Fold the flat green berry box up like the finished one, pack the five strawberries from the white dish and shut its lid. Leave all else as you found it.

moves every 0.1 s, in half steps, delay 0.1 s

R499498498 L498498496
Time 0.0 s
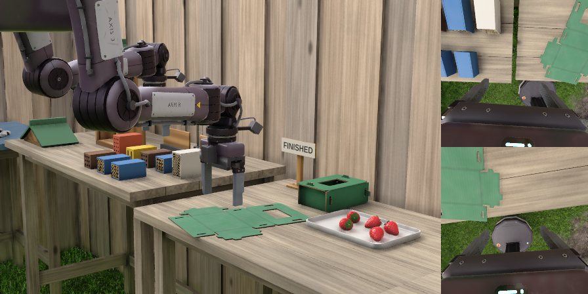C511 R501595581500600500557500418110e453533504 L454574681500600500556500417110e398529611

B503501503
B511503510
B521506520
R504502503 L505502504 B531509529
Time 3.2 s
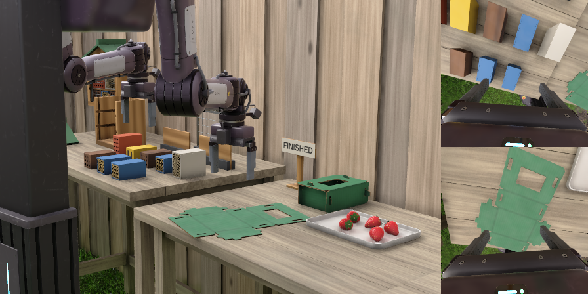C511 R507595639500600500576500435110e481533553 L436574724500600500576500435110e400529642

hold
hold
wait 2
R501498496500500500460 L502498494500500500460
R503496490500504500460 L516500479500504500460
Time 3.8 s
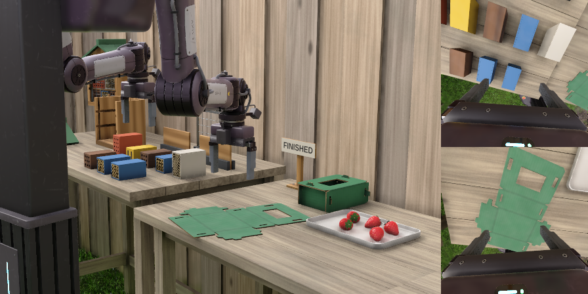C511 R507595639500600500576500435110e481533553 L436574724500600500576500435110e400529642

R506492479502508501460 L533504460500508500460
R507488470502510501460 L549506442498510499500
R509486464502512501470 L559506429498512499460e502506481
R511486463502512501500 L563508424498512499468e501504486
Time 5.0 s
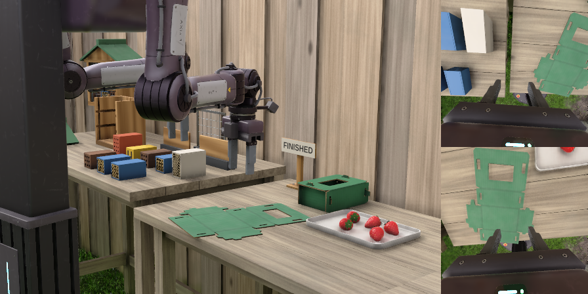C511 R513587620498600503556503417059e472533537 L473580682501600497555497417058e404531631

R508486466502514501500 L563508427498514499500
R508488466500512500500 L562508429498512499500
R507488468500512500500 L556508432497512498500
R508490473500510500500 L545506444497510498500
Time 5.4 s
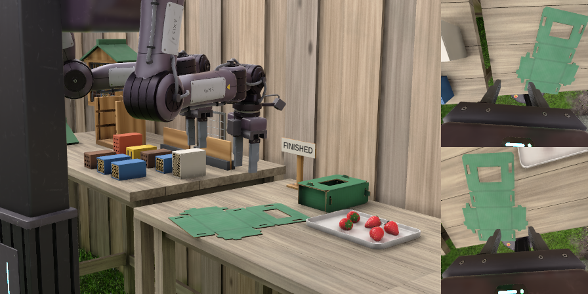C511 R515585612498600504547505412059e468532533 L487582666502600496547496412058e411531626

R505492481502508501500 L532504461500506497500
R500494490 L515502481
L502500494500502500500
hold
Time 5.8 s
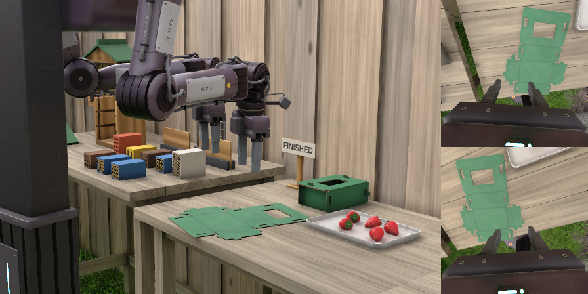C511 R517583609497600505543506410059e466532532 L493583659502600496543495410058e413530624

hold
hold
hold
L496498499
R496498499 L494498498
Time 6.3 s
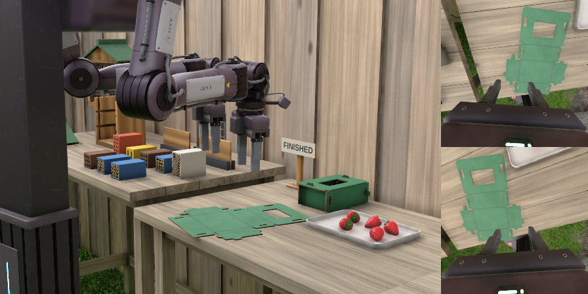C511 R517583609498600505543506410059e466532532 L493583659502600495543495410058e413530625

hold
hold
hold
R498502499 L498502499
R498512499e504514501 L498510499e506510502
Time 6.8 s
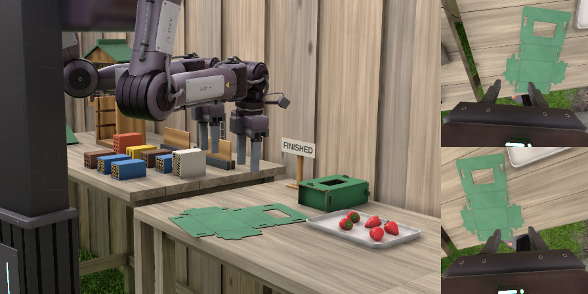C511 R516583609498600505543506410059e466532531 L492583659502600496543495410058e413530624

R497526500e504530501 L497524500e506526502
R497538500e503540502 L497538500e503538500
R498548499e500542503 L498548499e505540494
R498546499e500540503 L498548499e506540495
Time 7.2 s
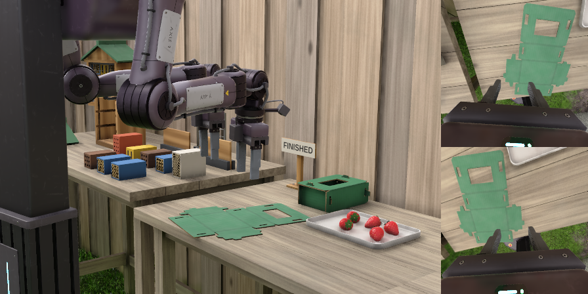C511 R516591609498600505543506410059e466539531 L492590659502600495543495410058e413538624

R498540499e500540503 L498540499e504538498
R498538499e500540503 L498536499e503538500
R498538499e500540503 L497538500e503538500
R496536499e502540501 L497538500e503538500
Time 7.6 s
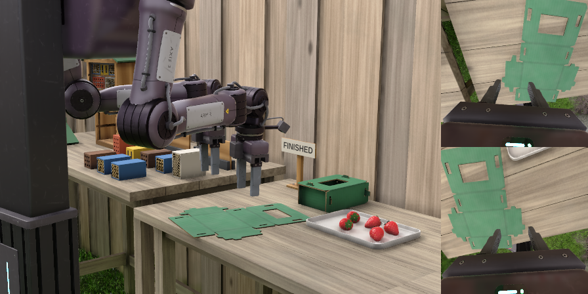C511 R516600609498600505543506410059e466548531 L492600659502600496543495410058e414546624

R497536500e503540502 L497536498e503538500
R498538499e503540502 L497536498e503538500
R498536499e500540503 L498536499e503538500
R498536499e500540503 L498536499e503538500
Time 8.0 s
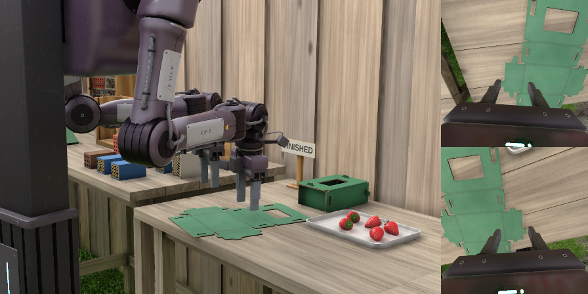C511 R516609609498600505543506410059e466557531 L492609659502600495543495410058e414555624

R498534499e502540504 L498534499e503538502
R498526499e503540502 L498526499e502538507
R498512499e503526502 L497512500e501524506
Re503508502 Le502508501
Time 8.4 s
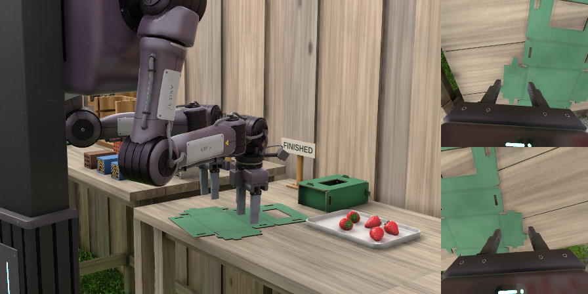C511 R516616609498600505543506410059e466564531 L492616659502600495543495410058e413563625

hold
L498500499
hold
hold
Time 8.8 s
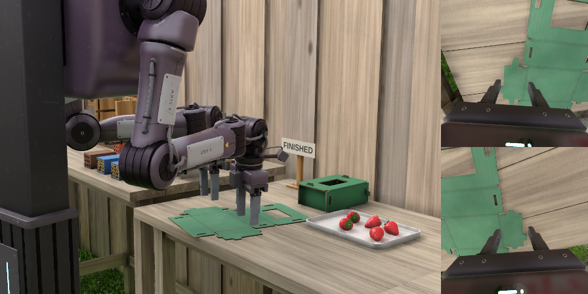C511 R516616609498600505543506410059e466564531 L492616659502600495543495410058e413563625

R499512502 L500512500
R498530503 L499522502
R498528503498500499500 L497516500
R499512502
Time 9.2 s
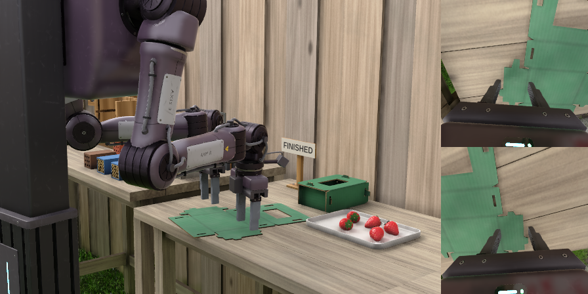C511 R516620610498600505543505410059e467564532 L492619660502600495543495410058e414563623

hold
hold
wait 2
Le492504497
hold
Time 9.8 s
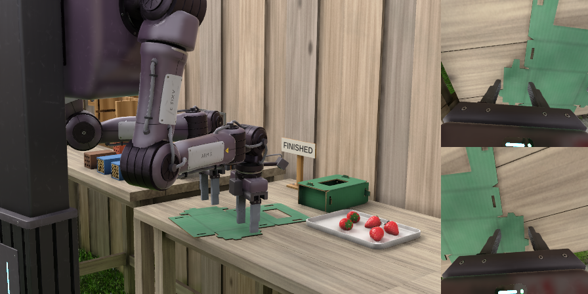C511 R516621609498600504543505410059e467564532 L492619660502600495543495410058e413563623

Le491504496
hold
R498504499 L498506499
R497512500 L500518500
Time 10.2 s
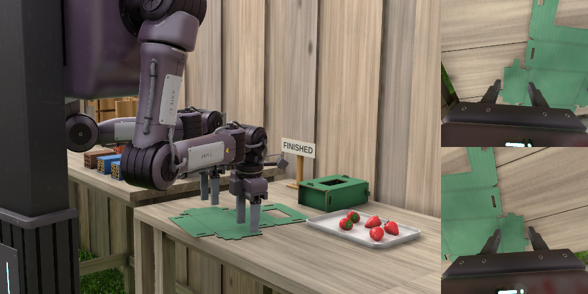C511 R516621609498600504543505410059e467565532 L492619660502600496543495410058e412563622

R497518500502500501500 L499526502
R497516500 L499524502
R495512504 L501518496e499500494
R494504511 L503508490e495500496
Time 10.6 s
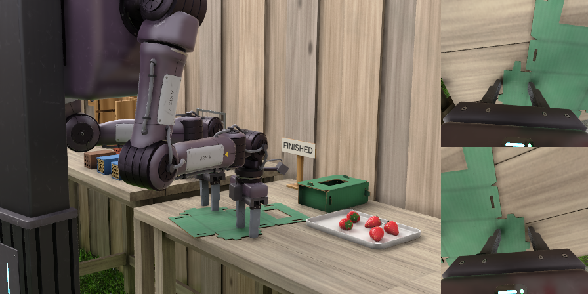C511 R516624610497600505543506410059e466564532 L493624660502600495543495410058e412563621

R492502514498500499500 L502500487502500501500
R494500511494500498500 L502498491506500502500
R495496506491500496500 L501494496509500504500
R495494506489500494500 L502492494511500506500
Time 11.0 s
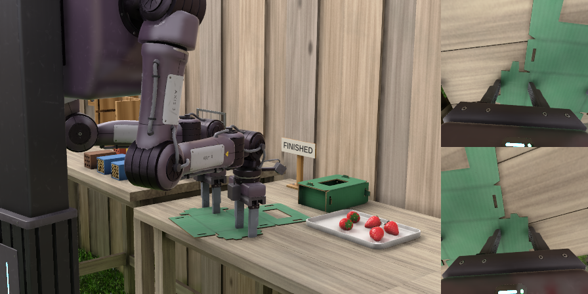C511 R515624611499600501542501409060e472565532 L493624658500600499543499410059e411563623

R495490506491498496500 L502488494509500504500
R495482506495498496500 L502482491506500502500
R493472510501500498500 L502472487498502499500
R491464516508500503500 L506464482492502497500
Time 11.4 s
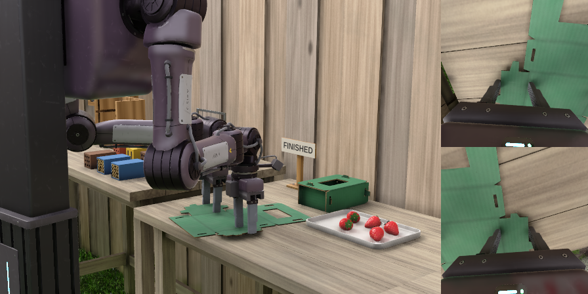C511 R515622612503600494543493410060e478565532 L493622658497600506543507410059e410563627

R491468516509500504500 L506468482491500496500
R493484510
hold
R498504499506500502506 L498504499495500496507
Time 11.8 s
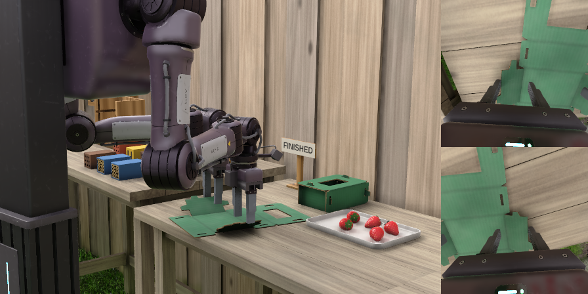C511 R514617613501600498542497410060e476565532 L494617657499600502543503410059e410563626

R504514488509500504500 L492514511489500494500
R506524482508500503500 L489524517486502495500
R501534488500500500500 L493534510
R498534499495500496500 L497532498e499502492
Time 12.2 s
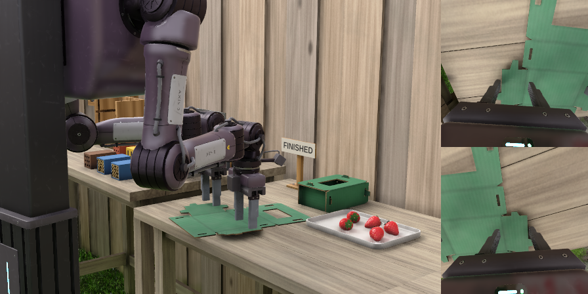C511 R516621611499600501542502409066e471565532 L493621659502600495542495410066e412563621

R500518500495500496500 L503516490
R498504499 L504496488501498496500
L505478486502500487500
L504468488503500480500
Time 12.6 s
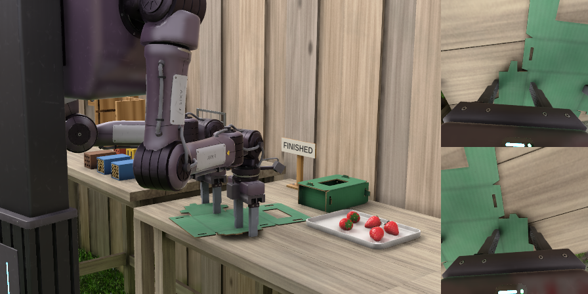C511 R516624611500600499543499410066e473565532 L494623657504600496543494410067e409564619

L505468484502502474500
L506472482505502471500
L506474482506502472500
L505478481506500472500e468498456
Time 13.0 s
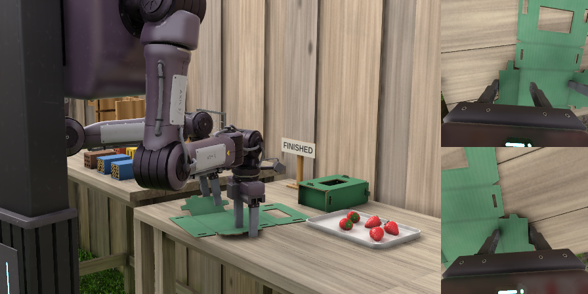C511 R516624611500600499543499410066e473565532 L495617654524597499540489409066e402565609

L505482484505500476500
L501488488505502484500
hold
hold
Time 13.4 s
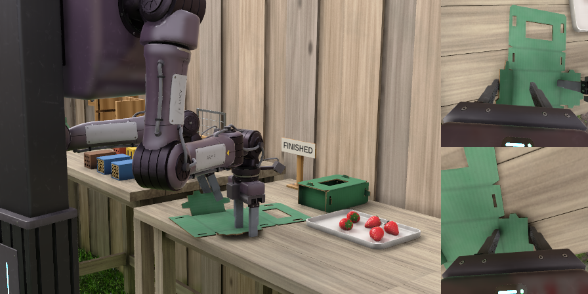C511 R516624611500600500543499410066e473565532 L496614651538592502537487408066e397565603

L500500500500500500460
L500498500500500500460
L498498499500500500460
hold
hold
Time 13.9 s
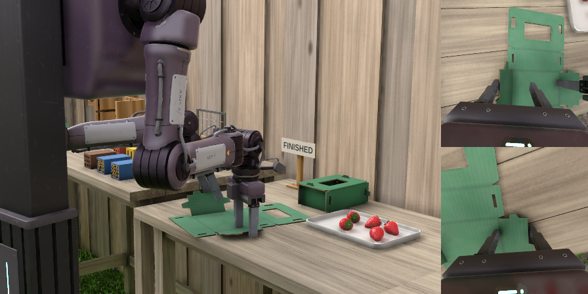C511 R516624611500600499543499410066e473565532 L496613651538592503538487408060e397565603

L498500499500500500460
L500500497500500500469
hold
hold
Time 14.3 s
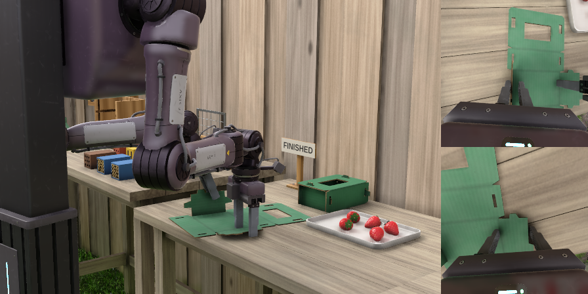C511 R516624611500600499543499410066e473565532 L496613651538592503538487408014e397565603

hold
hold
L500510500504498501500
L502522501510496500500
L500530503514494498500
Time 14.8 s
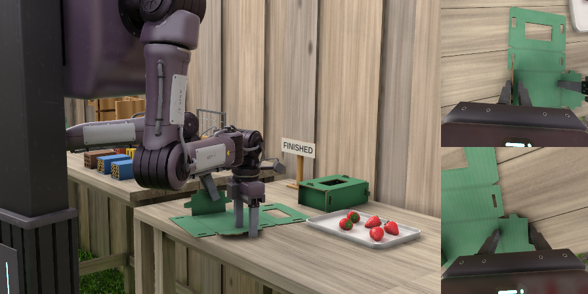C511 R516624611500600500543499410066e473565532 L496616651538592507539491408014e395565606

L502532501514494498500
L502530501513496500500
R498504499498500499540 L500526500513496500486
R498488496504498495500 L497520498509496502500
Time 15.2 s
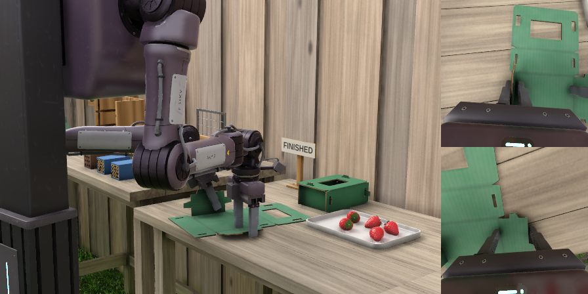C511 R515624611500600500543499410066e473565532 L497622652538591518543500410015e391566614

R499468492510496493500 L495516496
R493466490516490489500 L497504498501500498500
R485482483515482487500
R479494481517476485500
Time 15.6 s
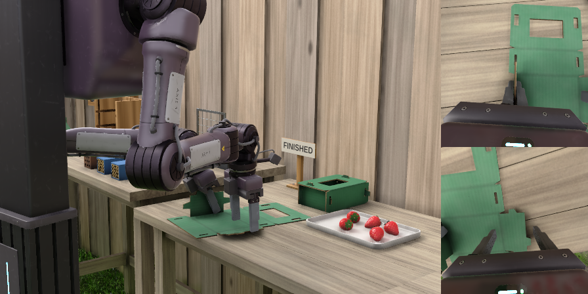C511 R514619609508599510550505414094e469563523 L497623652538591519543501410003e390566614

R477498485517474485500
R477500485517474485500e492474438
R479500484517474485500e497470438
R479500484517474485500
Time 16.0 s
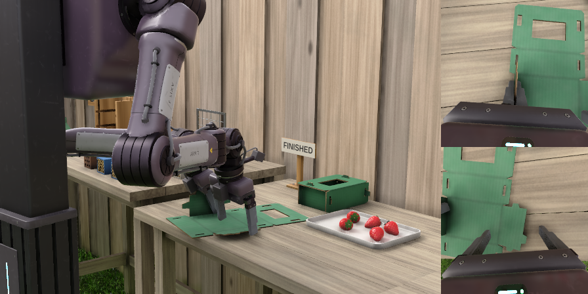C511 R509619605515596525567508426106e467557508 L497623652538591520543501410002e390566615

R477500485517474485500
R475498483515474487500
R474498485517474488500
R474498485518474486500
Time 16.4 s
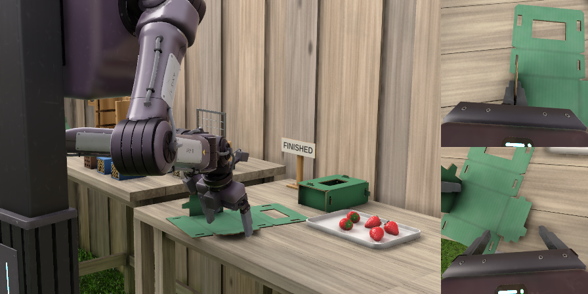C511 R504618602519590540581509443106e469548496 L497623652538591520543502410002e390566615

R475500483517474485500
R475498483517474485500
R475498486517476485500
R474498485517476485500
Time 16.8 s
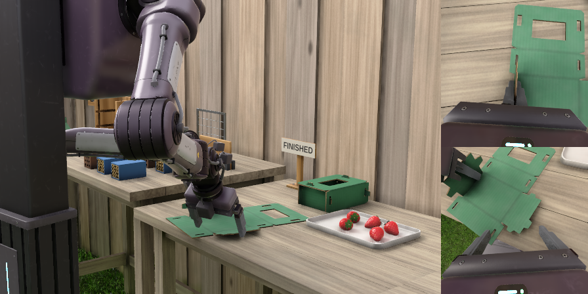C511 R499618598519581555592505461106e473539486 L497623652537591520543502410002e390566615

R474498485515476487500
R475508486512482491500
R481520488506490495500
R488518493502494497500
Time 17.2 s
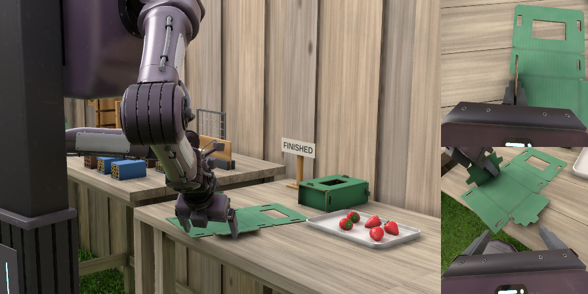C511 R494620595517575564597501474106e475535482 L497623652538591520543502410002e390566615

R494508498501498498500
R497500500
hold
L500502500500500500500
R495500496 L500500500496500509500
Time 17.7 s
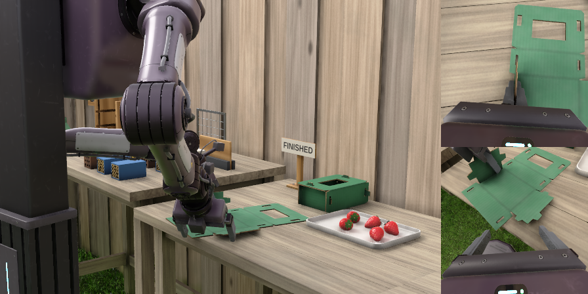C511 R493621595517574565597500475106e475535482 L497623652538591520543502410002e390566615

R492500494500498500500 L500496500489500522500
R497502500 L500496500485500529500
R507502510 L500496500485500529500
R513500520 L500498500490500520500
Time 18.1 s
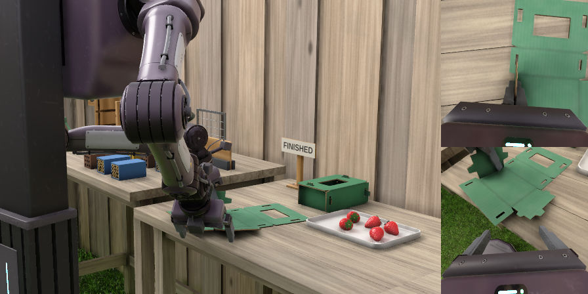C511 R493622595516574565597500476106e476535483 L497622652523597513543501410002e400566619

R512498524 L497500500
R503496522495500496500
R494494518490500493500
R489490517485502486500
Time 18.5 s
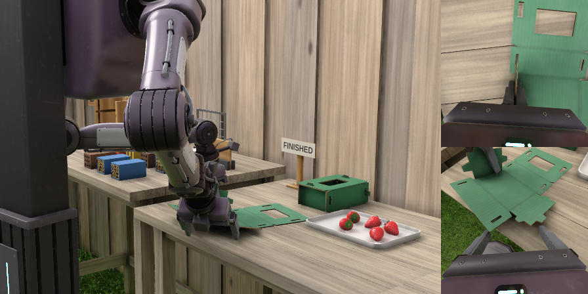C511 R495621600517576563597498476106e475539486 L497622652518598510543501410002e402565619

R490484520479502481500
R487482523475502481500
R485482526472504481500
R481484531472504484500
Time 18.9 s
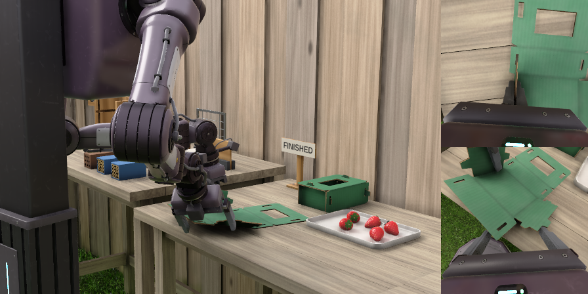C511 R493618604529582549595481475106e466547495 L497622652518598510543502410002e402565619

R479486531475504486500
R478486529480504490500
R482490527484504491500
R490496523495500496500 L498504496504498495500
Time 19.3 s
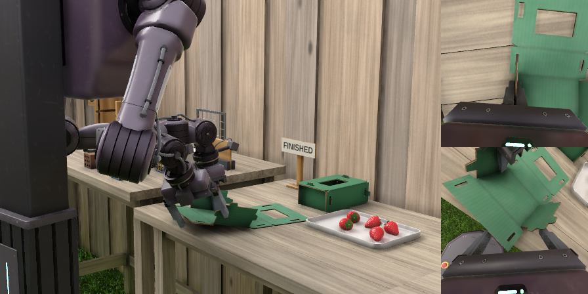C511 R489615610538586534592469476106e457556513 L497622653518598510543501410002e402565619

R499500514506498502500 L498506496508498483500
R508502509512496507500 L495508496511500478500
R511502508517496508497 L494510495511500478500
R514502511517496508509 L495512494508502483500
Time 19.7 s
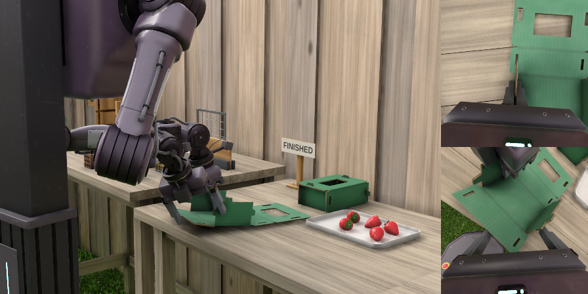C511 R489616613535586538593472477106e460555509 L497622653530594517544502410002e394566616

R518500513517498508500 L494514495506504489500
R522498514515500507490
R525498514514500505500
R525496514510500503500
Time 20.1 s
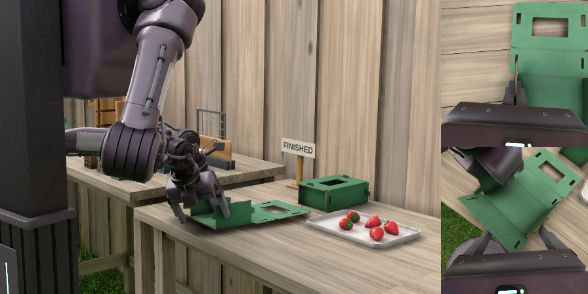C511 R492616615528583547595481477105e464553504 L497623653537590521545502411002e391566615

R522496511506502499490 L495510494500504500500
R522498511
R522498511503502500509
R523498510
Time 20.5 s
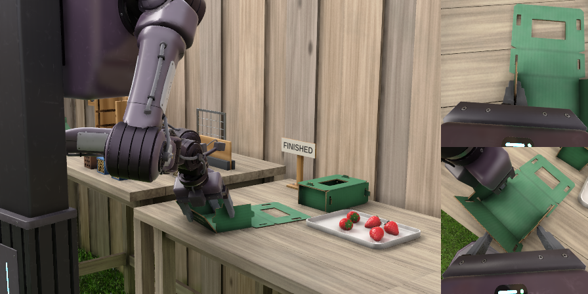C511 R496616617527582550596482477096e465554504 L497623653537590521545502411002e391566615

R523498510
R523498510
R522498511
R524498511
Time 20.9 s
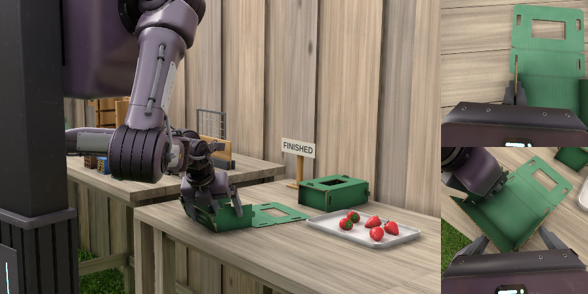C511 R499616619526583550596483477106e466555506 L497623653537590521545502411002e391566615

R524498511
R518498506
hold
R510500503
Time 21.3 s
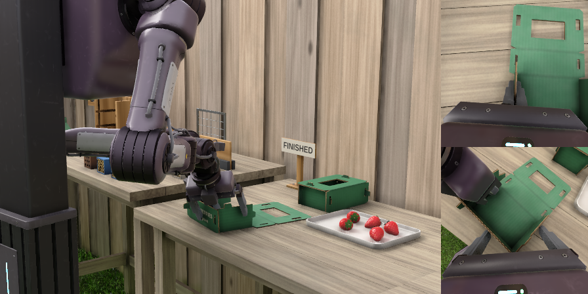C511 R501616620526583550596484478106e467555507 L497623653537590521546502411002e391566615

hold
R509498502501504496504
R496488489504504498500 L493508492
R479474471507504500500 L493504492
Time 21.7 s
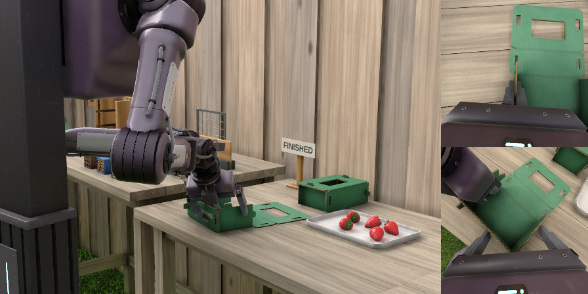C511 R501615619526582551596484477108e466555505 L497623653538590521545502411002e391566615

R482452451511502506500
R500434440514498508460 L495502496
R525448451513488510460e553444427 L497498498502500497500
R546480470507476508460e599464452 L497494498506500489500
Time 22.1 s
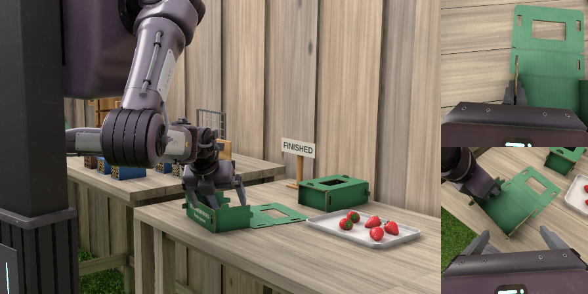C511 R501604608520578559597491479110e470543490 L496623652539590520544502410002e390566614

R560506478502468507500e607482481 L499490502508500483500
R567518485501464506500 L497488500509500482500
R570528498499464502460 L496488502509500482500
R573536516498464499460 L496488502509502482500
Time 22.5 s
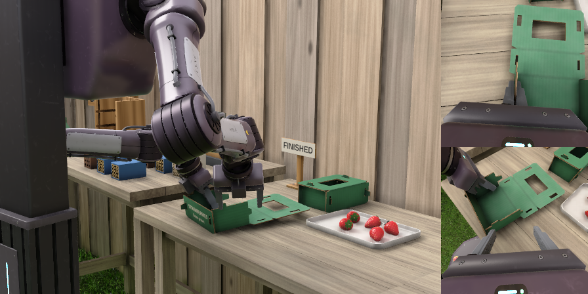C511 R516607606502578562600494505067e492542490 L496620651549584525544501410002e384565612

R573544533500466497460 L496490502508500483500
R572548545501468496460 L494490501507500488500
R561546552501470496462 L496492499506500489500
R544540554501476496500 L497494500504500491500
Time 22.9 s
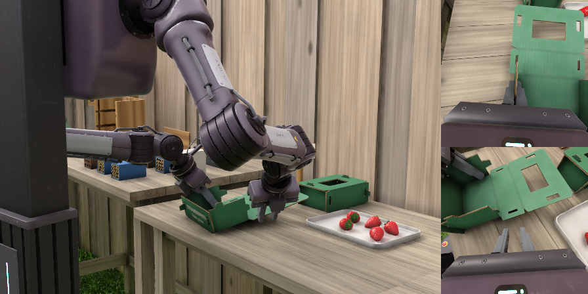C511 R532618615488578561595492529010e509548506 L496618651556578529544501410002e379565611

R520526550501484496500 L497496500503500492500
R493510545 L497498500502500497500
R483500532 L499504502499500502500
R486496512 L499510502496500509500
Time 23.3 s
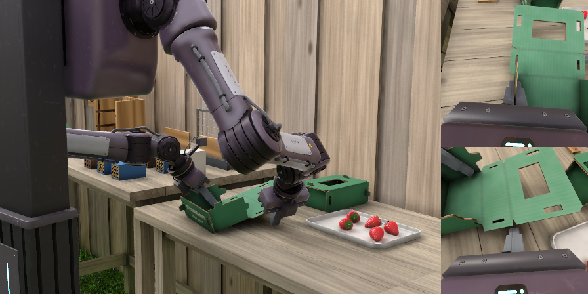C511 R533622625485578561593490536000e512552516 L496618651557577529544501410002e379565611

R490494500 L502514501495500514500
R492494497 L502514501493500512500
R492492497 L500514500494500511500
R492492497 L500516500496500512500
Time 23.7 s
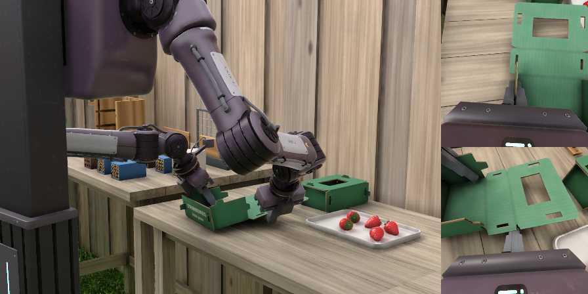C511 R532621624485578561593490536000e512551515 L496621652548584524544501410002e384565612

R490492497 L500516500495500514500
R488492499 L500518500495500514500
R484488495 L499516502498498513500
R473480492 L499514502500498510500
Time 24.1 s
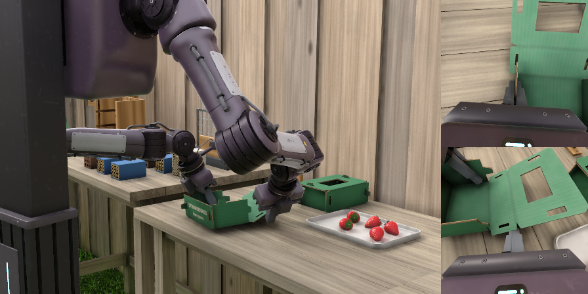C511 R530620623486578561593489535000e511551513 L497623652540590519542500409002e389566612

R464482488 L499512502502498507500
R458488486
R460498487
R467506490
